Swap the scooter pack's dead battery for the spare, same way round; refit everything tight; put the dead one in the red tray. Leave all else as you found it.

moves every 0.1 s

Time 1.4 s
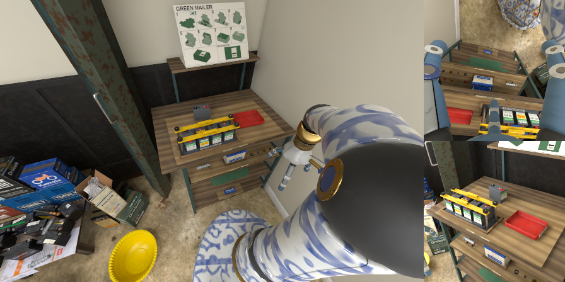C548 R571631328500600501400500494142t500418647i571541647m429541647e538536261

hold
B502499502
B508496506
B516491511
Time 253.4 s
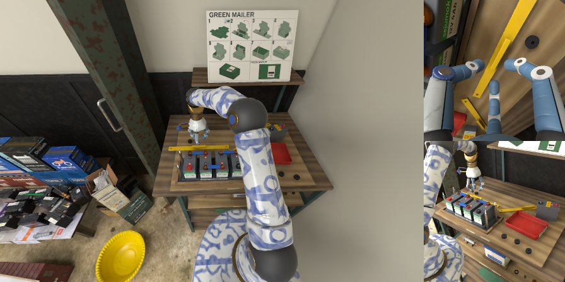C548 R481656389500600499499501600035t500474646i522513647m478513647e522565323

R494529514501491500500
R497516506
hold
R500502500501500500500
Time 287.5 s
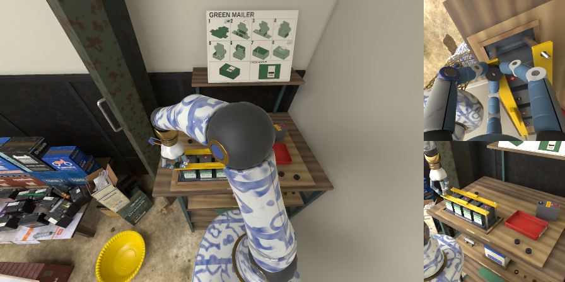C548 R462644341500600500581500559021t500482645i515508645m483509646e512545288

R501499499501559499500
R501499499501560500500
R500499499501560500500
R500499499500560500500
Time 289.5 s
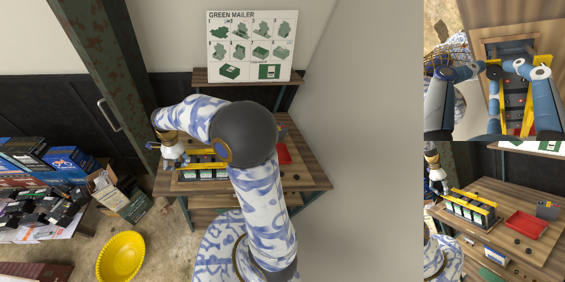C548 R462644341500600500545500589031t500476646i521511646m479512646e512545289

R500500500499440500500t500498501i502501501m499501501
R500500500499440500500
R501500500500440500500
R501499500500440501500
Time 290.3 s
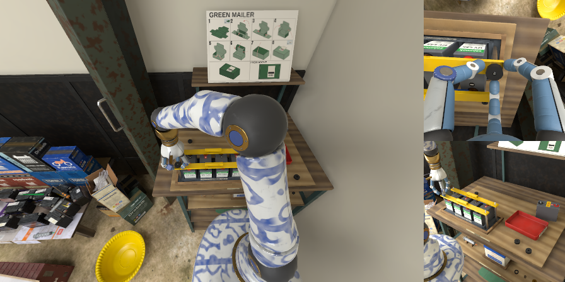C548 R462644341500600500408500540034t500475647i522512647m478513647e518545294

R500500500500440500500
R500500500500440500500
R500499500499440500500
R500499500499440500500
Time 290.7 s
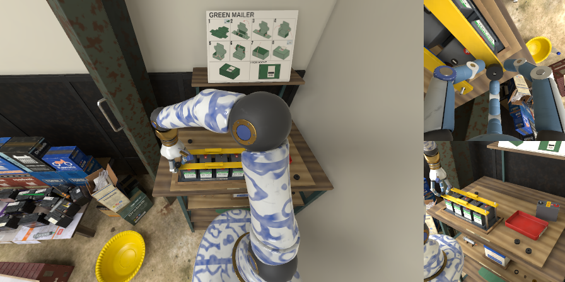C548 R462644341500600500416500446034t500475647i522512647m478513647e520546297

R500500500499440501500
R500500500500440501500
R500500500500440500500e506502505
R500500500500440500500
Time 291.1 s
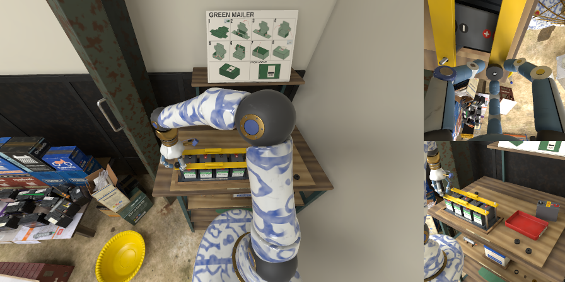C548 R462644341500600500476500403034t500475647i522512647m478513647e523547300

R500500500499440500500
R501500500499440500500
R501500500500445500500
R500500499500465500500
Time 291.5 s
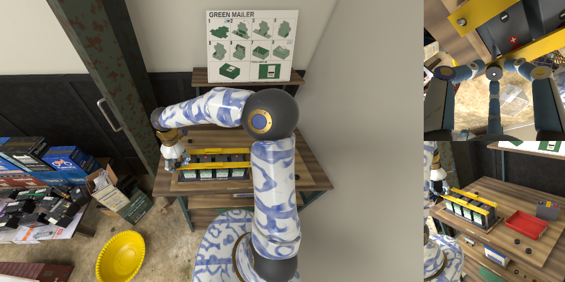C548 R462644341500600500563500422034t500475647i522512647m478513647e527548304

R500499500500486500500
hold
hold
R500500500500501500500t500503500i497499500m503498500
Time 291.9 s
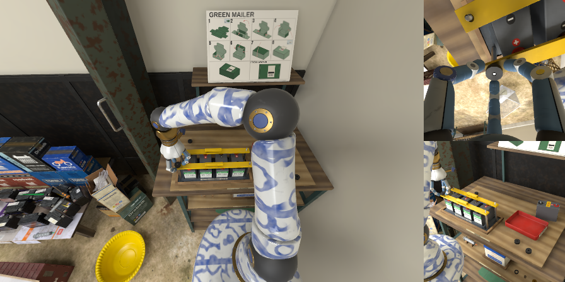C548 R462644341500600500567500426034t500475647i522512647m478513647e527549304

R500500500500502500500t500505500i495498500m505497500
R500500500500504500500t500505500m505497500
R500500500500508500500i498499500m502499500
R500500500500527500500t500503498i496497498m505497497
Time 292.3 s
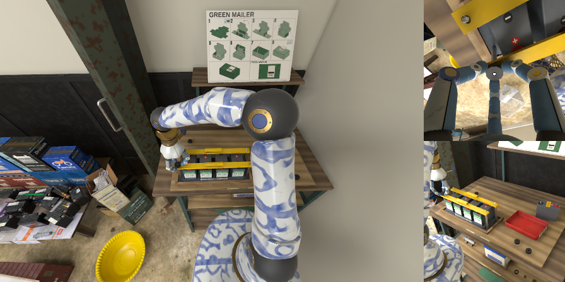C548 R462644341500600500562500422025t500480647i518511647m482511647e527549304

R501500500500547500500t500507496i491495495m510493494
R501499500501558500500t500508496i490495495m510493494
R500499500501559500500t500509497i489495495m511493495
R500499500500560500500t500509496i488494494m512492494
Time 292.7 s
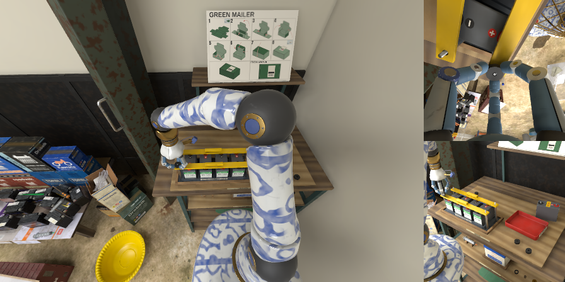C548 R462644341500600500481500402022t500481646i517509646m484510646e524547300

R500499500500560500500t500511495i486493493m514491493
R500499500501559500500t500512494i484492491m515490491
R500499499501560499500
R500499500500560500500m515491492
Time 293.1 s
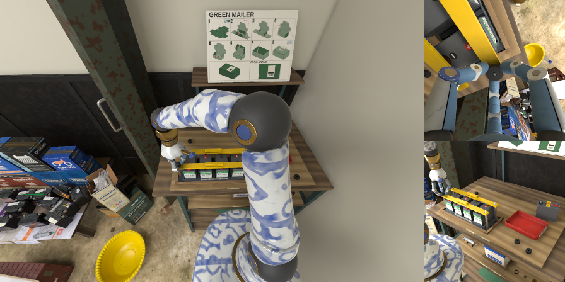C548 R462644341500600500419500442021t500481646i516509645m484509646e520546297

R500499500500560500500i485492492
R500499500500560500500
R500499500500559500500
R500499500501559500500
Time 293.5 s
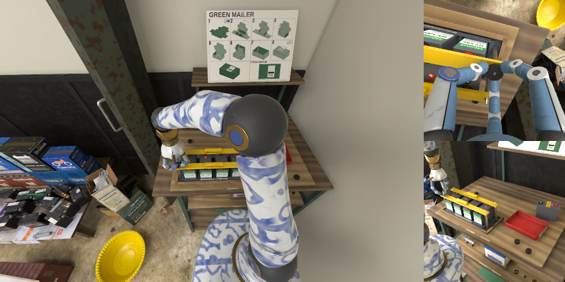C548 R462644341500600500403500524021t500481646i517509645m484509646e518545294

R500499500501560499500
R500499500500560499500
R500499500500559500500
R500499500501560500500
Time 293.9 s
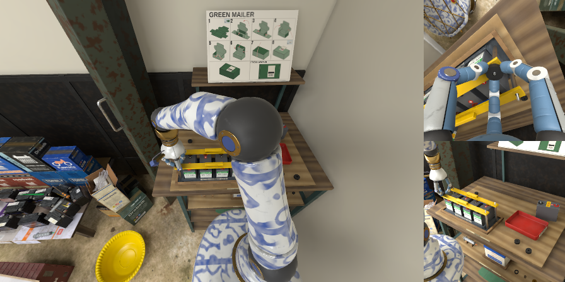C548 R462644341500600500455500589021t500481646i517509645m484509646e515545291

R500499500501560500500
R500499500500559500500
R500499500500559500500
R500499500501560500500
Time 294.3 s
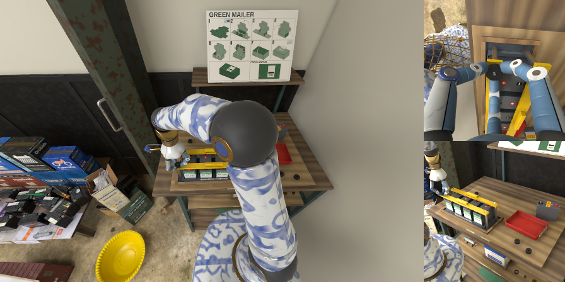C548 R462644341500600500549500587021t500481646i517509645m484509646e513545289

R500499500501560499500
R500499501500560499500
R500499501500560500500
R500499500501560500500
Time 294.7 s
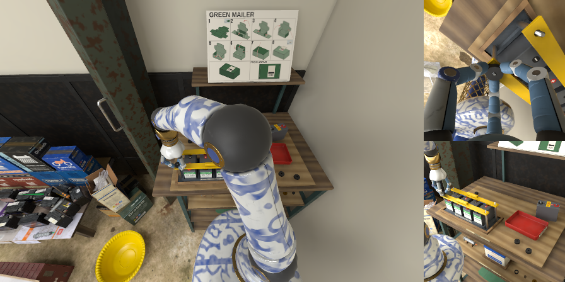C548 R462644341500600500598500519021t500481646i516509645m484509646e510545287

R500499500501560499500
R500499500501559499500
R500499500501556500500
R501499500500536500500
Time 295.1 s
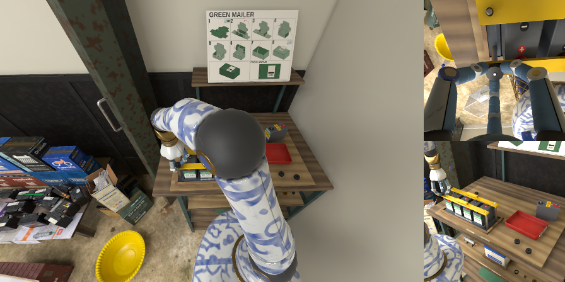C548 R462644341500600500582500442021t500481645i517509645m484509646e508545284

R501499500500514500500
Rt500510496i487493494m512493494
Rt500508497i489494495m510494495
Rt500506498i492496497m507496497
R500499500500499500500t500502499i497499499m503499499
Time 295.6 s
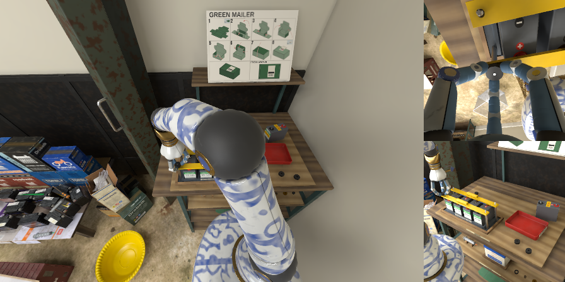C548 R462644341500600500579500438022t500481646i517509646m484509646e507545284

R500499500500494500500t500500499i500500499m500501500
R500500500500474500500t500499500i501500500m499501500
R500500500500453500500t500499500i501501500
R501499500499443500500t500498500i502501500m499501500
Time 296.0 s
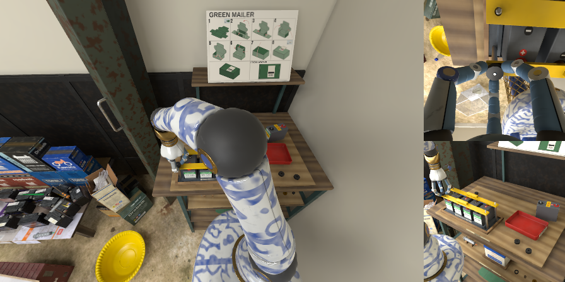C548 R462644341500600500591500460025t500480646i518511646m482510647e508545285

R500499500499440500500t500497499i503501499m498502499
R500500500499440500500m498501499
R500500500500440501500t500499500i501500500m497502500
R501500500500440501500t500499501i501501501
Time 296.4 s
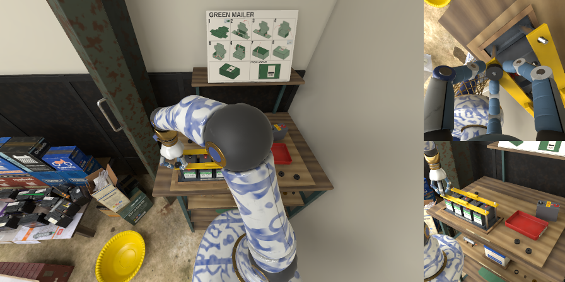C548 R462644341500600500585500553031t500477645i521511645m480512646e511545287

R500500500499440500500t500498501i501501501
R500500500499440500500i501501501
R500500500499440500500
R501499500500440501500
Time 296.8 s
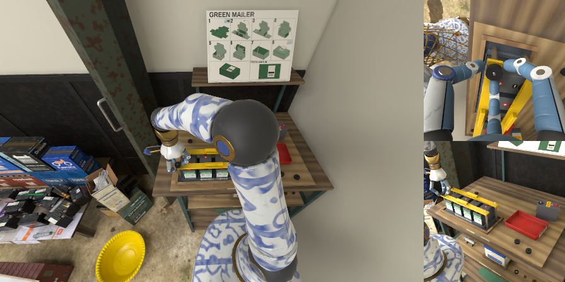C548 R462644341500600500514500599034t500475646i522512647m479512646e514545290

R500499500499440501500
R500500500499441500500
R500500500500440500500
R500500500500440500500
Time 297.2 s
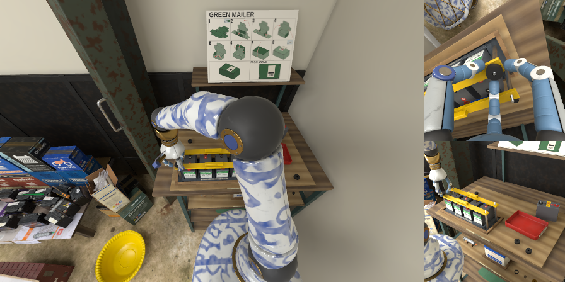C548 R462644341500600500434500575034t500475646i522513647m479512646e516545292

R500500500499440500500
R500500501499440500500
R501500500500440500500
R501499499500440500500
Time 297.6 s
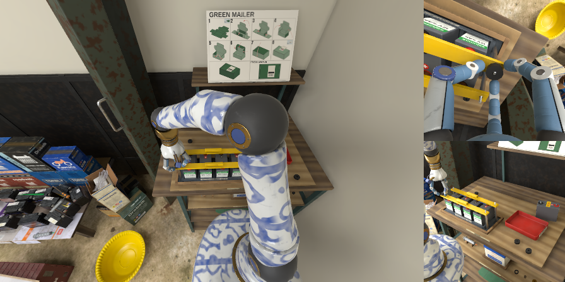C548 R462644341500600500400500498034t500475646i522513647m479512646e519545295

R500499500499440500500
R500500501499440500500
R500500500499440500500
R500500500500440500500
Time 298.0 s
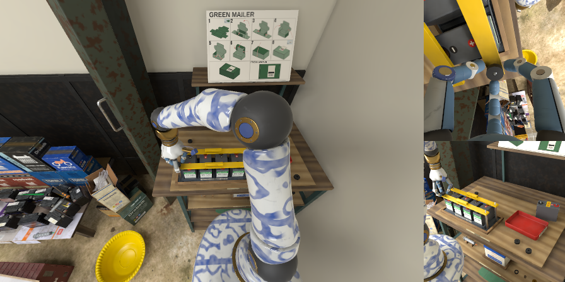C548 R462644341500600500437500422034t500475646i522513647m479512646e522546298

R500500500500440501500
R500500500499440501500
R501500500499440500500
R500500500500440500500
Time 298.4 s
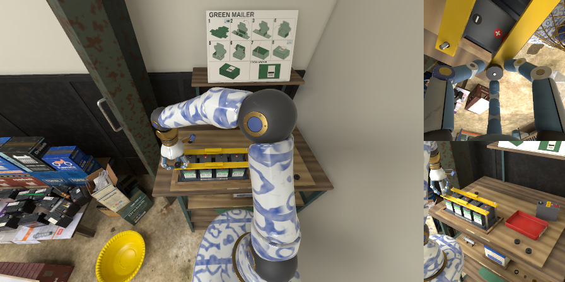C548 R462644341500600500519500402034t500475646i522513647m479512646e525548302

R500500500500444500500e507503507
R500499500500464500500
hold
hold
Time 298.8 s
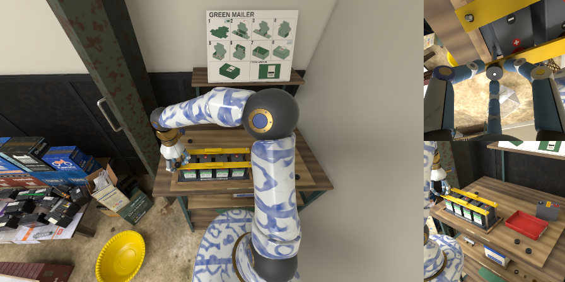C548 R462644341500600500567500426034t500475646i522513647m478512646e527549304

hold
R500500499500501500500t500504500i496497500m504498500
R501500499500502500500
R501500500500504500500t500504500i495497500m504498500
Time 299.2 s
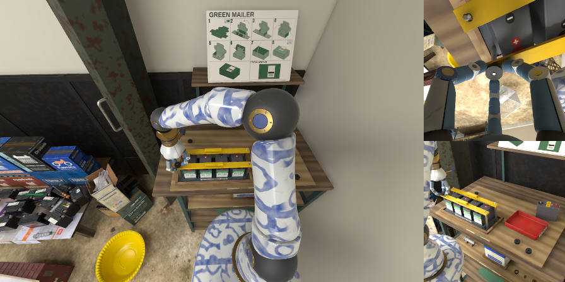C548 R462644341500600500565500424027t500478646i519510647m481511646e527548304

R500500500500508500500t500504501i496498500m504498501
R500500500500527500500t500501500i498499499m501499500
R500500500500547500500t500504498i492496496m507496496
R500500500500557500500t500509495i487493493m512492493
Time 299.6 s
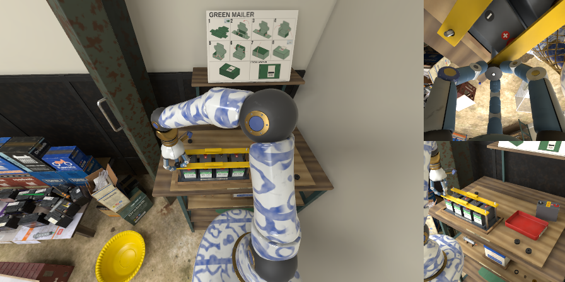C548 R462644341500600500524500403022t500480646i516509646m484511646e525548302

R500499500501559500500t500513494i483492491m516488490
R500499500501560500500m514488491
R500499501500560500500t500511495i485492492
R500499501500560500500
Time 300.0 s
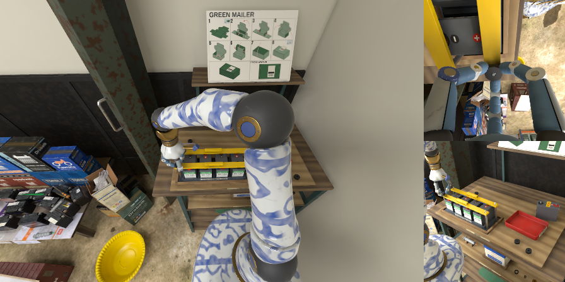C548 R462644341500600499442499419021t500481646i515509646m485511646e522546298

R500499501501560499500
R500499501501560499500
R501499501500559500500
R501499501500559500500
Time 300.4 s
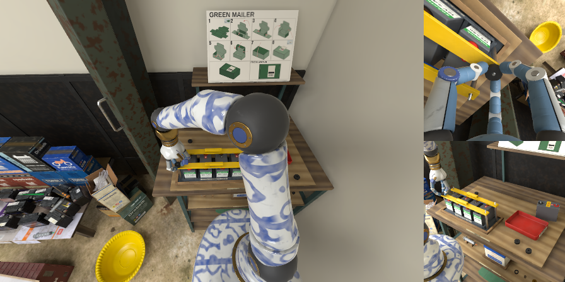C548 R462644341500600500400500492021t500481646i515509646m485511646e519545295

R501499501500560500500
R501499500501560499500m513487492
R501499500501560499500
R501499500500560500500
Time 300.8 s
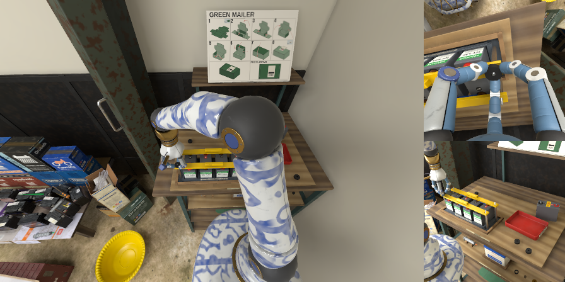C548 R462644341500600500422500563021t500481646i515509646m485510646e516545292

R502499500500559500500
R502499499500560499500
R501499499500560499500
R501499499501560500500t500512494m512487491
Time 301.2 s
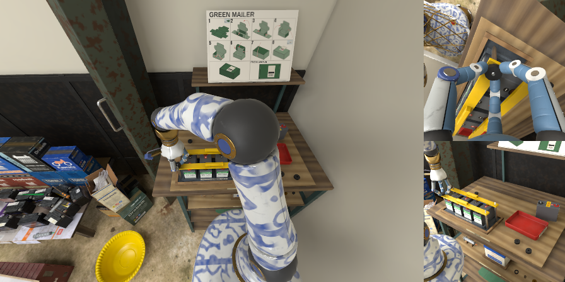C548 R462644341500600500497500600021t500481646i515508646m485510646e514545290

R501499499501559500500
R501499499500560500500
R500499499500559499500
R500499498500560499500
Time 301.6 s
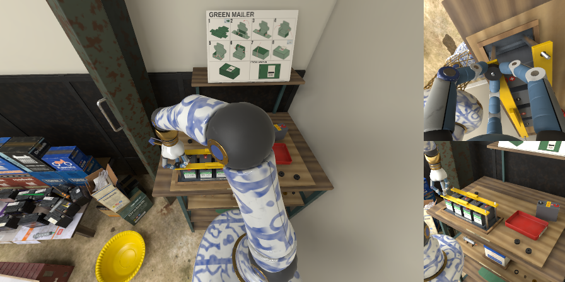C548 R462645341500600500581500559021t500481646i515509646m484510646e511545288

R500499498500560500500
R500499499500559500500
R499499499501559499500
R499499499501560499500
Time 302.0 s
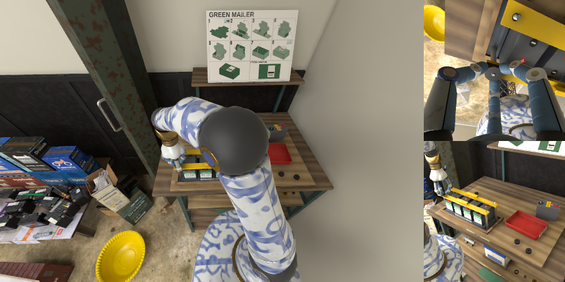C548 R462645341500600500597500477021t500481645i515509646m484510646e509545286

R499499499500556500500i487492493m513486491
R499498499500536500500
R499498499500514500500
hold
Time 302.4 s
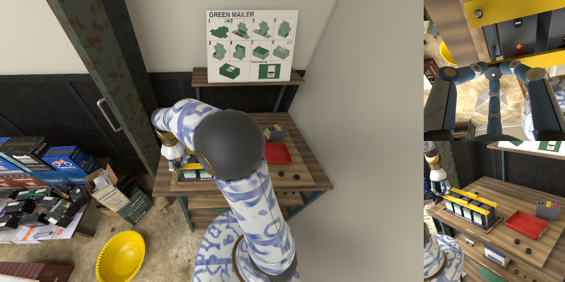C548 R462644341500600500578500438021t500481646i515509646m484510646e507545284

hold
R498499500500498500500t500509496i490494495m510490494
R498499500500493500500t500503499i496498498m503496498
R499499500500474500500t500499500i501500500m499500500
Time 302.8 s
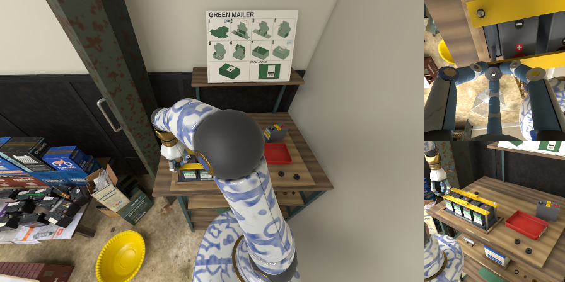C548 R462644341500600500583500444022t500480646i515510646m483510646e507545284

R499499500500454500500t500498500i501500500m499500500
R499499499499443500500t500498500i502499500m499501500
R499499499499441501500t500498500i502499500m499501500
R500500500499441501500t500497500i502500500m498502500
